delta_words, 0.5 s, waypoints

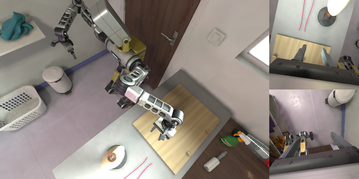R -461 865 757, 0 100 0, -66 0 75, 110. L 187 783 111, -26 94 -24, -67 0 74, 52. Base. Camera 1827, 7 89 45, 100 -8 0

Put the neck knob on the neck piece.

R right 0 L right 131 down 141 away 49 tipaway 13 tipright 14 B500500500
